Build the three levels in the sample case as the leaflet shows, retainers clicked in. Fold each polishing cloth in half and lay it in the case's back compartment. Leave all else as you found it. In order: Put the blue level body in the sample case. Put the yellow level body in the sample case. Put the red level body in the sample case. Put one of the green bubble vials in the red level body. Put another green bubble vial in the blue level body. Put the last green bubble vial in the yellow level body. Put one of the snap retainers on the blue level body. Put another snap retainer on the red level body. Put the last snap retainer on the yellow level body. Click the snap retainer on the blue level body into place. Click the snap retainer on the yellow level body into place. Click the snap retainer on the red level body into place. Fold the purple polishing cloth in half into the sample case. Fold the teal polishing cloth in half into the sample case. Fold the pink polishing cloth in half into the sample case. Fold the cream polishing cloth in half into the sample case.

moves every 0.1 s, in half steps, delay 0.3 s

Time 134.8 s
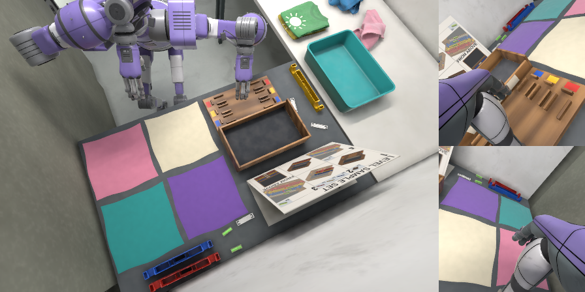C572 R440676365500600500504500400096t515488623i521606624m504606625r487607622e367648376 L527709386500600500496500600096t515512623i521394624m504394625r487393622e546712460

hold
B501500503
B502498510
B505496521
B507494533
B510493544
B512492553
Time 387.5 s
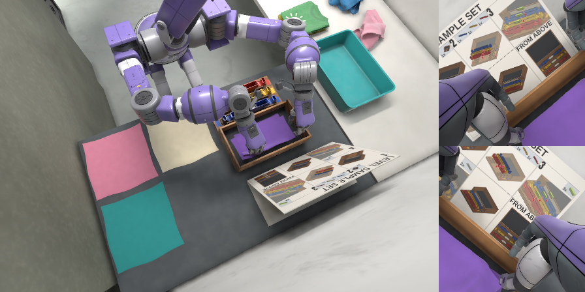C572 R538706317501600496555496416024t515520624i515574625m506543574r490540566e448671338 L578706336500600496469504595023t515480624i515426625m506457574r490460566e580685429

R433500412493490510500e452502484 L426500440498484506500
R435502413494490508500e456508486 L425500437498484506500
R433502412494490508500e460506487 L424502435498484506500
R435502413494490508500 L425502437498484506500
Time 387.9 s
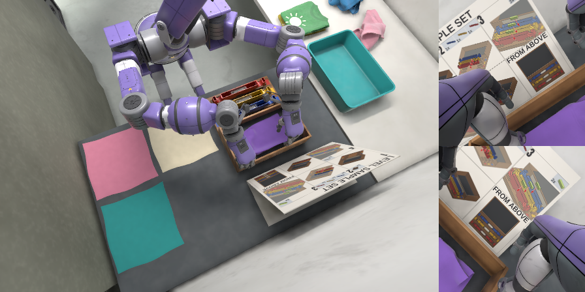C572 R525706300495600492561497420027t515518624i515576625m506543574r490540566e438672334 L565706325497600495460503591027t515483624i515424625m506457574r490460566e575683417

R433502412493490510500 L425500437498484506500
R436502416493490510500 L430500440499484506500
R437500419493490510500 L431500442499484506500
R443500425494492508500 L437500449498486504500
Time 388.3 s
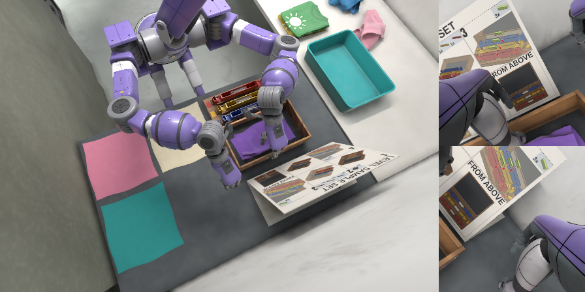C572 R513707284490599488566498425027t515518624i515576625m506543574r490540566e432673332 L551707314494600494451502587027t515483624i515424625m506457574r490460566e569681405

R451500436495494507500 L445500457498488504500e451488457
R462502451496494505500 L459500465498490504500
R480502472 L478500480
R493500491 L492500492
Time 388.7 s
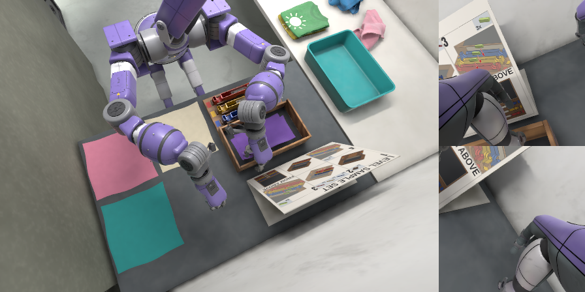C572 R499707266484597483571500430027t515518624i515576625m506543574r490540566e428676331 L535707301490599493440500580027t515483624i515424625m506457574r490460566e555679390

hold
hold
B500500499
B502501491
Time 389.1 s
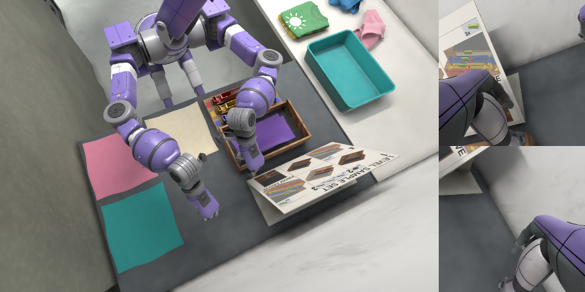C572 R495707261483597481573500431027t515518624i515576625m506543574r490540566e428676331 L531707297489599492438499578027t515483624i515424625m506457574r490460566e551679387

B505503476
B509504459
B512505444
B514506434
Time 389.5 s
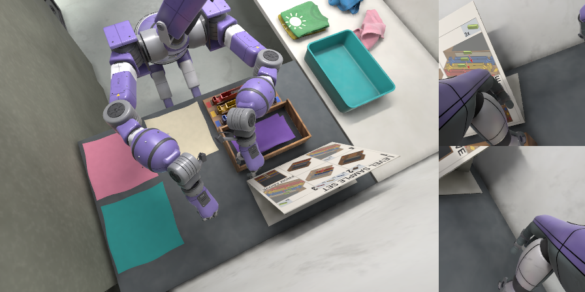C572 R492707260482597481572500430027t515518624i515576625m506543574r490540566e426676331 L529707296489599492439500579027t515483624i515424625m506457574r490460566e550679384

B515507429
B515507429
B514507436
B511506446
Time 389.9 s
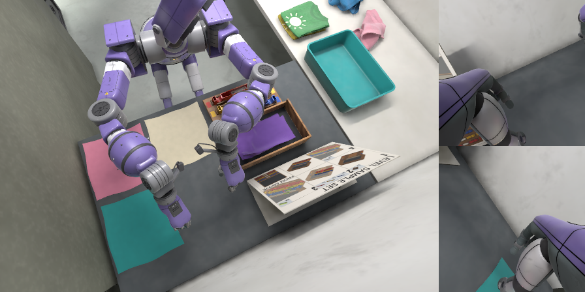C572 R464707252479597485559500419027t515518624i515576625m506543574r490540566e409676333 L506707281488599494453499588027t515483624i515424625m506457574r490460566e541679363

B508504460
B505502475
hold
hold
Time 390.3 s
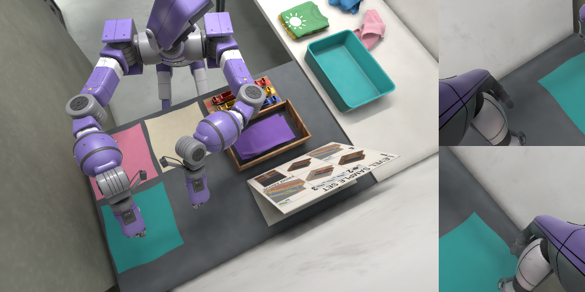C572 R434707248477597489544500410027t515518624i515576625m506543574r490540566e394676338 L480707269487599496469499595027t515483624i515424625m506457574r490460566e530679346

hold
hold
hold
R491506496 L492506494
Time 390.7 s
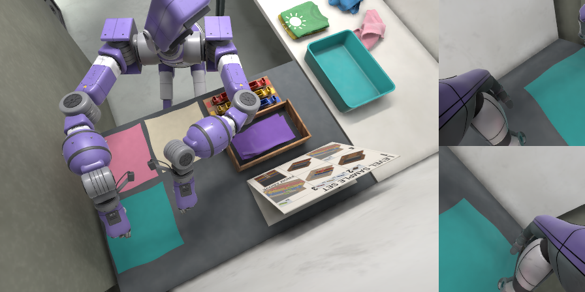C572 R429707248477597489542500409027t515518624i515576625m506543574r490540566e393676338 L476707268487599497472500596027t515483624i515424625m506457574r490460566e528679344

R482512490 L482512490
R470520485 L470520485
R463524480 L460526481
R454528476 L454530476
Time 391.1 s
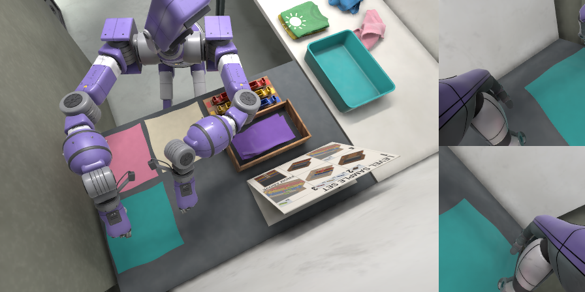C572 R428708248477597489542500409027t515518624i515576625m506543574r490540566e393677338 L475707268487599497471499596027t515483624i515424625m506457574r490460566e527679344

R451534472 L448534473
R453538473 L450536474
R456542477 L454542476
R468548484 L467550481
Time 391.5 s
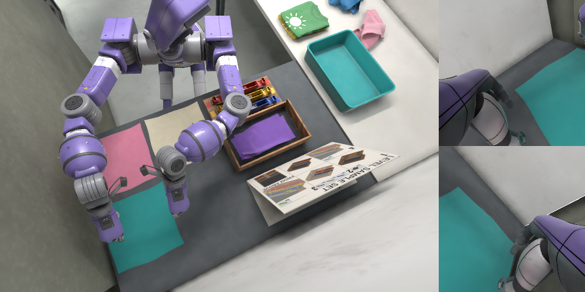C572 R419713243477597489542500409027t515518624i515576625m506543574r490540566e393681337 L466713263487599497472499596027t515483624i515424625m506457574r490460566e516682341

R482554490 L481554489
R495550496 L493552497
R498540499 L500540500e505516498
R500528500 L500528500e506508501
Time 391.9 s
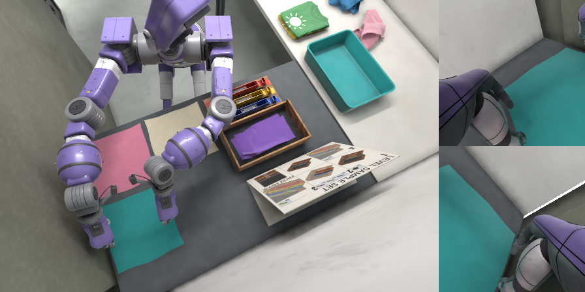C572 R411722239477597489542500409027t515518624i515576625m506543574r490540566e393686337 L458722259487599497472499596027t515483624i515424625m506457574r490460566e507687340

R500518500 L500516500
R502508501 L500510500
hold
R500500500
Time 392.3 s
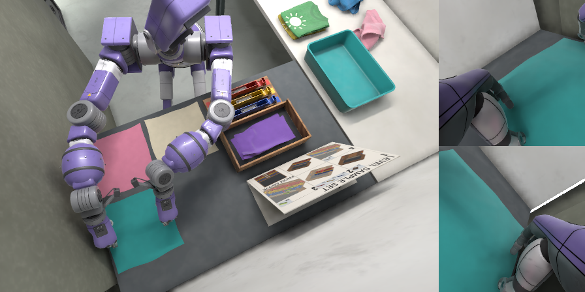C572 R411730239477597489541500409027t515518624i515576625m506543574r490540566e392689337 L457730259487599497472500596027t515483624i515424625m506457574r490460566e508689340

hold
hold
R500502500 L500502500
R500506500 L500504500
R500508500 L500508500
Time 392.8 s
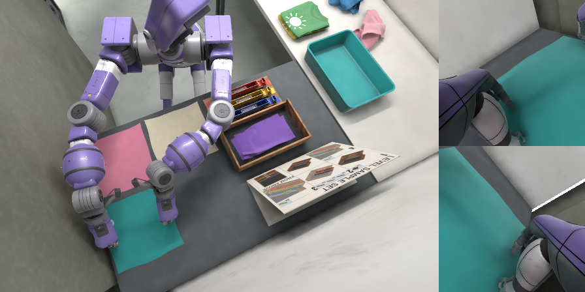C572 R411731239477597489542500409027t515518624i515576625m506543574r490540566e392689337 L457731259487599497472500596027t515483624i515424625m506457574r490460566e508690340

R500508500 L500508500
hold
hold
L500502500500500500500
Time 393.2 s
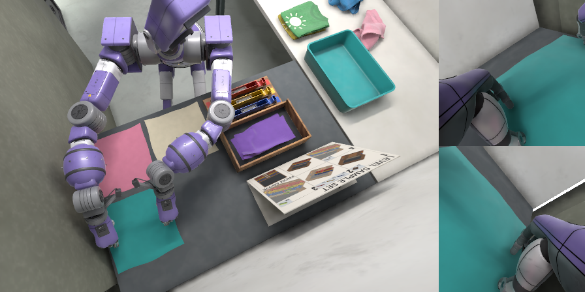C572 R411732239477597489542500409027t515518624i515576625m506543574r490540566e392690337 L457732259487599496472500596027t515483624i515424625m506457574r490460566e508690340

hold
Rt500505500i499496500 Lt500495500i500504500
hold
Ri500496500 Li500505500
Rt500505500i500496500 Lt500496500i500505500
Ri500496500 Lt500496500i500505500
Rt501504500i500496500 Li500505500
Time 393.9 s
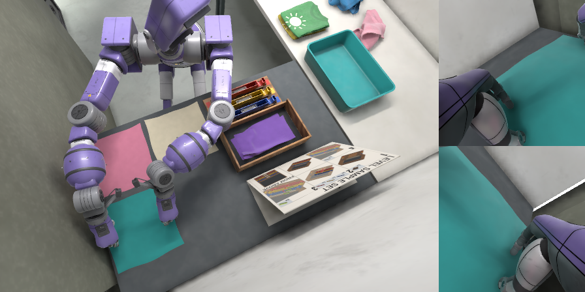C572 R411732239477597489542500409025t514519624i515573625m506543574r490540566e392690337 L457732259487599496472500596024t515480624i515425625m506457574r490460566e508690340

Rt501505500i500495500 Lt500496500i500506500
Rt501505500i500495500 Lt500496500i500506499
Rt501506500i500495500 Li500507499
Rt501506500i501495500 Lt500496500i500507499
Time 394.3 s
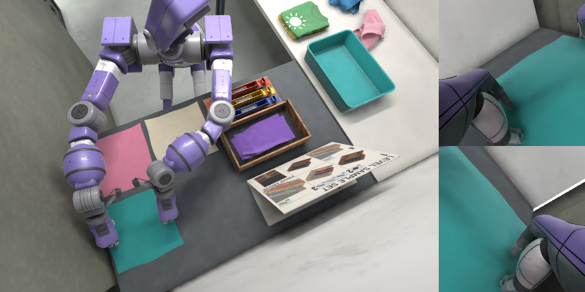C572 R411732239477597489541500409020t514521624i515569625m506543574r490540566e392690337 L458732259487599496472500596019t515477624i515428626m506457574r490460566e508690340

Rt501507499i501495500 Li500505500
Rt501507499i501495500 Lt500496500i500504500
Rt500507499i500495500 Lt500495500i500504500
Ri500495500 Li501505500
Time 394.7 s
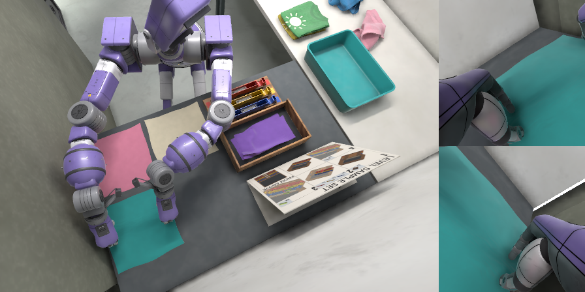C572 R411732239477597489541500409015t514524625i515563625m506543574r490540566e392690337 L457732259487599496472500596013t515473624i515435625m506457574r490460566e508690340

Rt500503500i500494500 L501504498t500494499
Rt500503500i501493499 Lt500497499i501504500
Rt500504500i501492499 Li500505500
Rt500504500i501492499
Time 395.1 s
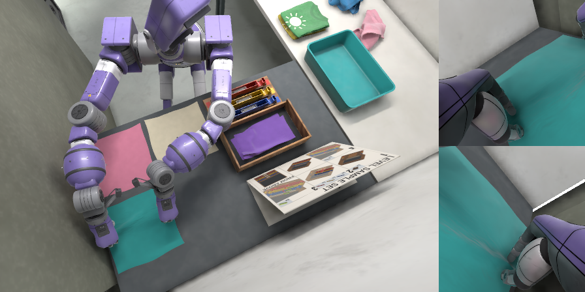C572 R411732239477597489542499409006t515531624i515560626m506543574r490540566e392690337 L457731259487599497472499596009t515472625i516439625m506457574r490460566e508690340

Rt500504500 Lt500498500i500505500
Rt500504500i501492498 Li501506500
Rt500504500i501493498
Rt500505500 Li501507499
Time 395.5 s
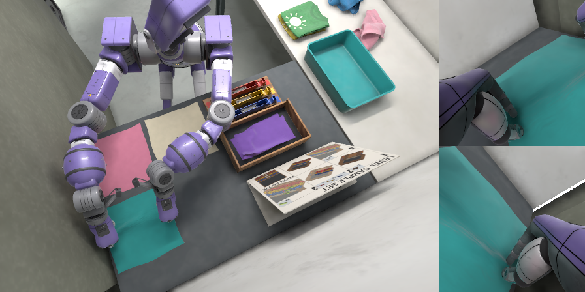C572 R411732239477597489542499409000t515535624i516556626m506543574r490540566e392690337 L457732259487599497472499596007t515472625i516443626m506457574r490460566e508690340

Rt500502500i500498499 Lt500497500
Rt501509497i502489496m500500499r500500499 Lt500489497i501508497m500500499r500500499
Rt502517493i503481492m500500497r500500497 Lt502479494i503515493m500500497r500500497
Rt503525490i505476488 Lt502473491i504518490
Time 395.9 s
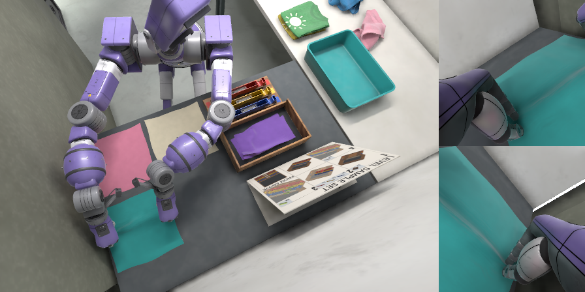C572 R411732239477597489542500409000t515536625i516552626m506543574r490540566e392690337 L457731259487599496472500596004t515472625i517449626m506457574r490460566e508690340

Rm500500497r500500497 Li503515492m500500497r500500497
Rm500500497r500500497 Lm500500497r500500497
Rm500500497 Lm500500497
Rm500500497r500500497 Lt503478492i504517491m500500497r500500497
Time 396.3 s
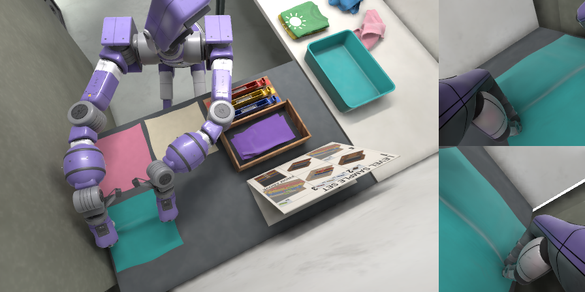C572 R411732239477597489542500409000t515536625i518550625m506544572r490540564e392690337 L457732259487599497472499596000t515466624i518457623m506457572r490460564e508690340

Rm500500497r500501497 Lm500500497r500499497
Rm500500497 Lm500500497
Rm500500497r500501497 Lm500500497r500499497
R499500497m500500497 L501500498
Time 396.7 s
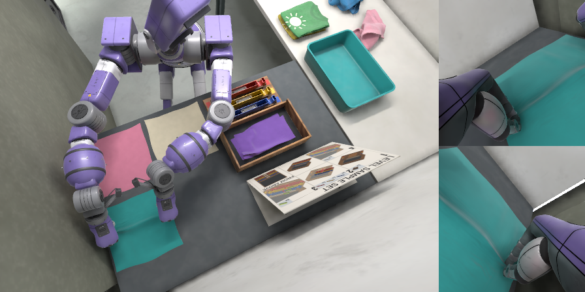C572 R411732239477597489542500409000t514537625i517550625m507544568r490540560e392690337 L457732259487599496472500596000t514465624i518456623m506457568r490460560e508690340

R499496497m500501498r500501498 L501494498m500499498r500499498
R500490500 L501488498
R500486500m500501499r500501499 L498486499r500499499
R500484500r500501499 L497486501i504518490m500499499r500499499
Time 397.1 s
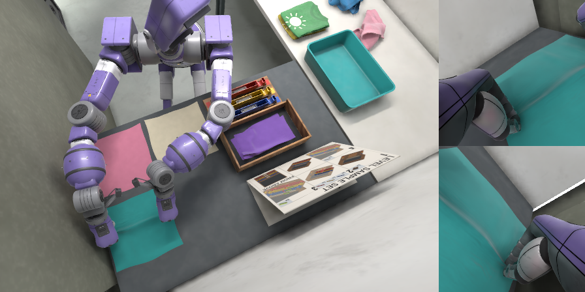C572 R411731239477597489542500409000t514537625i517550625m507544564r490542557e392690337 L457732259487599496472500596000t514464624i518456623m506457564r490459557e508690340

R501484498 L500486500
R500488500 L500488500
hold
Li503514492
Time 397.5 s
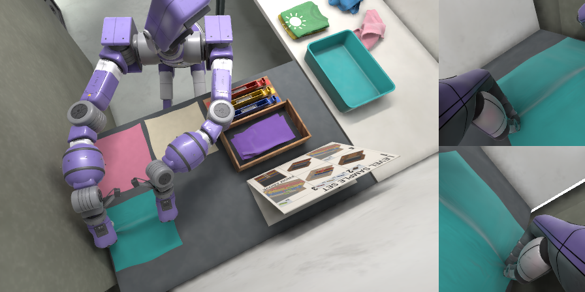C572 R411729239477597489542500409000t514537625i517550625m507545563r490543556e393689337 L457729259487599496472500596000t513464624i518456623m506455563r490457556e508689340

Lt503482494i502511495m500500499r500499499
Lt502492498i501502499m500499497r500499498
R500498500 Lt502496498i501499500m500500499r500500499
R500496500 Lt501510500i498483503m500501504r500502504
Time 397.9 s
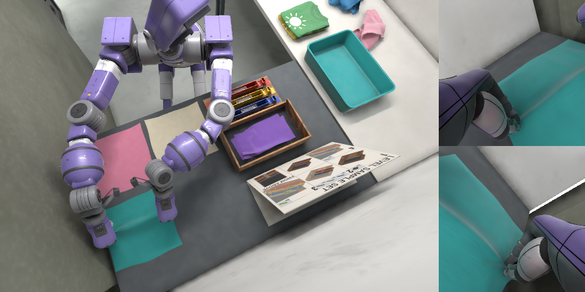C572 R411728239477597489542500409000t514537625i517550625m507545563r490543555e392688337 L457728259487599496472500596000t513463624i518455624m506455563r490457555e508688340

R500492500 L499502497t501524500i497464503m500502510r500502506
R502490501 Lt500528501i497460502m500503510r500503510
R502488501 L499502497502500501500t501522500i499472498m500501508r500502508
R502486501 L499502497m500500505r500501506
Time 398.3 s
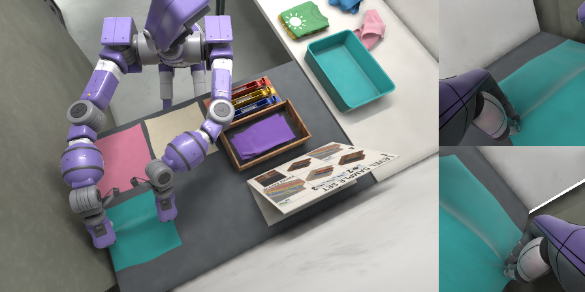C572 R411727239477597489542500409000t514537625i517550625m507545563r490543555e393688337 L457728258487599496472500596008t514471624i517441627m506456565r490458557e507688340

R500490500 L499502497t501503500m500499503
R500494500
hold
Lt500499500i500501500
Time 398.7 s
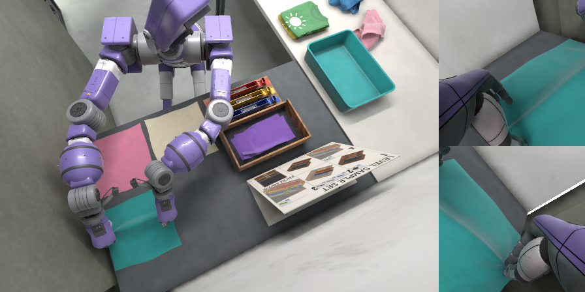C572 R411725239477597489542500409000t514537625i517550625m507545563r490543555e393687337 L457728258486599497472499596042t515493624i516414626m506457573r490460565e507688340

Li499501500
Lt500499500
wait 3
L497502501
L496504500
L493508501
L495510502
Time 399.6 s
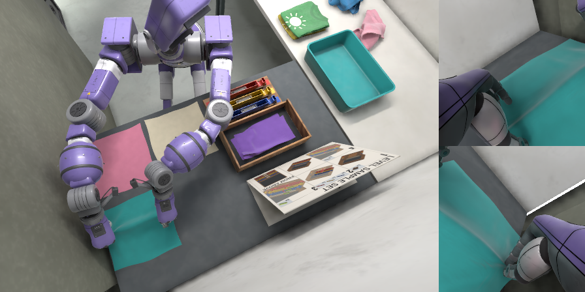C572 R411724239477597489542500409000t514537625i517550625m507545563r490543555e393686337 L457728258486599497472499596041t515492624i515414625m506457574r490460566e506689340

L497514501
L500514500
L500512500
L500508500
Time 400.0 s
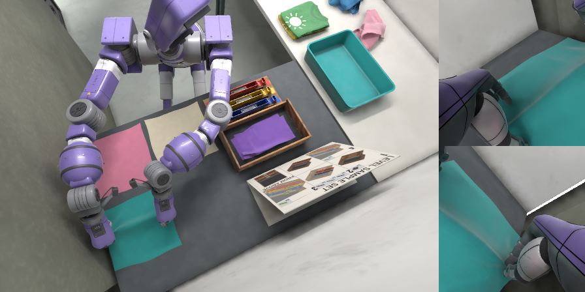C572 R411724239477597489542500409000t514537625i517550625m507545563r490543555e393686337 L456730258486599497472499596041t515492624i515414625m506457574r490460566e506690340

L500504500
hold
hold
Lt500496500i500505500
hold
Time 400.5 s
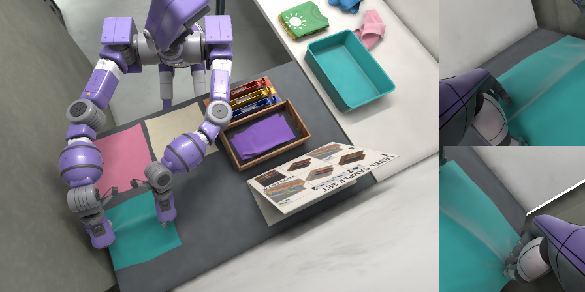C572 R411724239477597489542500409000t514537625i517550625m507545563r490543555e393686337 L456732258486599497472499596041t515492624i515414625m506457574r490460566e506690340

hold
Lt500496500
Lt500496500i501505500
hold
Lt500496500i500505500
Li500505500
hold
Lt500496500i500505500
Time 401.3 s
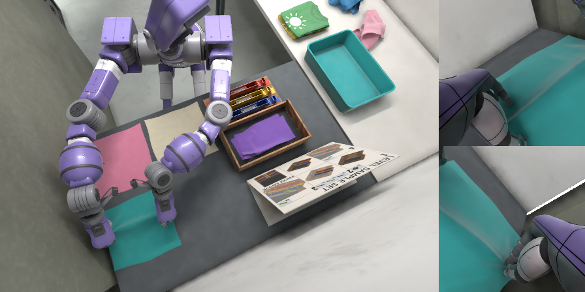C572 R411724239477597489542500409000t514537625i517550625m507545563r490543555e393686337 L456732258486599497472499596035t515487625i515418625m506457574r490460566e506690340

Li500505500
Lt500496500
Lt500496500i500505500
Lt500496500i500505500
Lt500496500i500505500
Lt500495500i500505500
Li501506500
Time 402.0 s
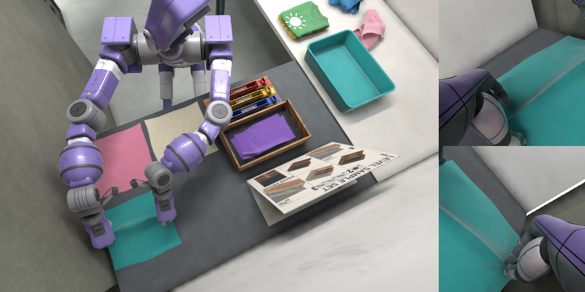C572 R411724239477597489542500409000t514537625i517550625m507545563r490543555e393686337 L456732258486599497472499596030t515484625i515421626m506457574r490460566e506690340

Lt500495500
Lt500495500i501506500
Lt500495500i500506500
Lt500494499i500507499
Lt500493499i500507499
Li500508499
Li500505500
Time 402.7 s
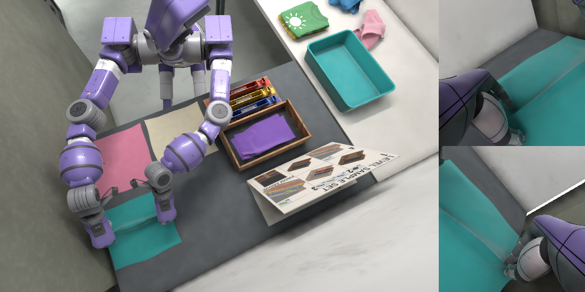C572 R411724239477597489542500409000t514537625i517550625m507545563r490543555e393686337 L456731258486599497472499596024t515480625i515425626m506457574r490460566e506690340

Lt500496500i500505500
Li500506500
Lt499496500i500507500
Lt499496500i500508499
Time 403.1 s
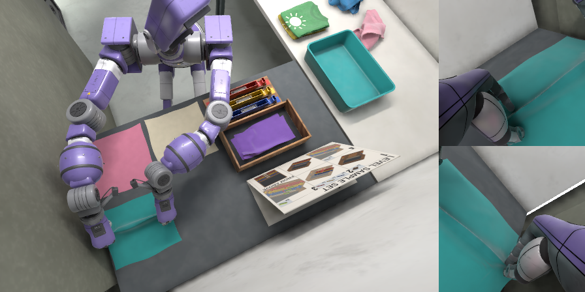C572 R411724239477597489542500409000t514537625i517550625m507545563r490543555e393686337 L456732258486599497472499596016t515474624i515429626m506457574r490460566e506690340

Lt499496500i500503499
Lt500496500
Lt500496500
Lt500496500
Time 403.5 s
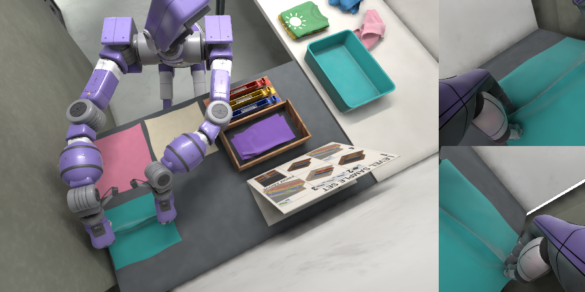C572 R411724239477597489542500409000t514537625i517550625m507545563r490543555e393686337 L456731258486599496472500596010t515470624i515432626m506457574r490460566e506690340

Lt500495500
Lt500494500
Lt500494500
Lt500493499
Lt502486495i502511497m500500499r500500499
Lt503474490i504523493m500500497r500500497
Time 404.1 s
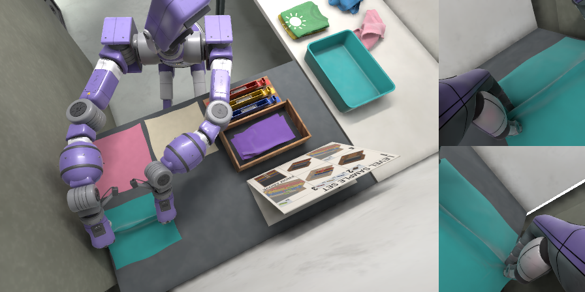C572 R411724239477597489542500409000t514537625i517550625m507545563r490543555e393686337 L456731258486599497472499596006t515466625i515433625m506457574r490460566e506690340

Lt504469485i505530488
Lm500500497r500500497
Lt502477488m500500497r500500497
Lm500500497
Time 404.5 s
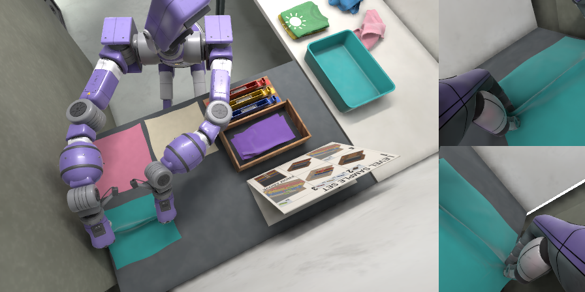C572 R411724239477597489542500409000t514537625i517550625m507545563r490543555e393686337 L456732258486599497472499596000t517455622i517441624m506456573r490460564e506690340

Lm500500497r500500497
Lt502476488m500500497r500499497
Lm500500497
Lm500500497r500499497
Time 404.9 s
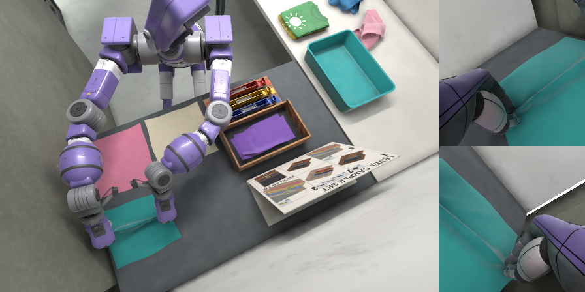C572 R411724239477597489542500409000t514537625i517550625m507545563r490543555e393686337 L456732258486599497472499596000t517455622i517441624m507456569r490460561e506690340

Lm500500497r500499498
Li503525488
Lm500499498r500499499
Lr500499499
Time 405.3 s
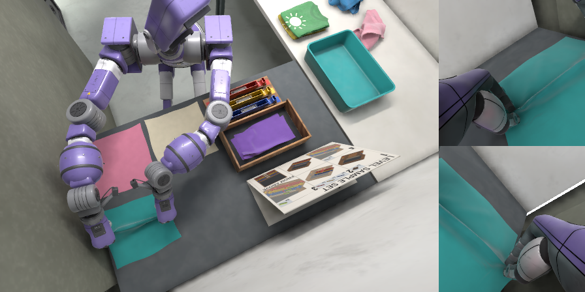C572 R411724239477597489542500409000t514537625i517550625m507545563r490543555e393686337 L456732258486599497472499596000t517454622i517441624m507456565r490459557e506690340

hold
hold
hold
hold
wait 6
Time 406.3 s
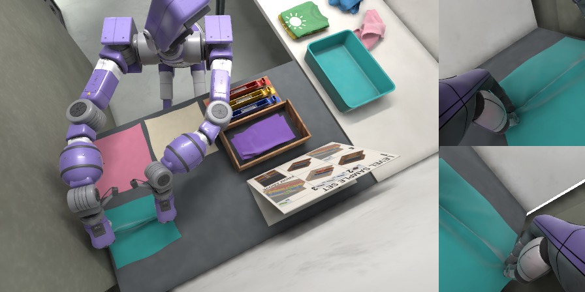C572 R411724239477597489542500409000t514537625i517550625m507545563r490543555e393686337 L456732258486599497472499596000t517454622i517440624m507455563r490457556e506690340

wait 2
R501498498 L500498500
R501496498 L500494500
R500494500 L500488500
R500494500 L499482502
R500492500 L499478502
R502492501 L501478503
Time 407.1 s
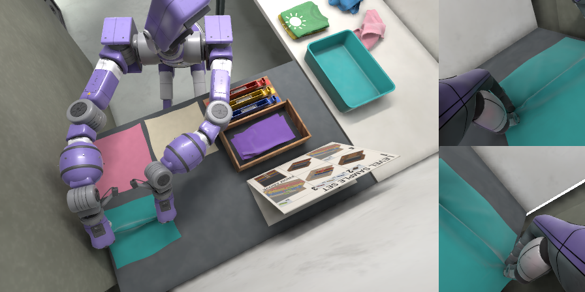C572 R411724239477597489541500409000t514537625i517550625m507545563r490543555e393686337 L456731258486599497472499596000t517454622i517440624m507455563r490457556e506690340

R502490501 L502478501
R500490500 L502476501
R500488500 L501476503
R502490501 L501476503
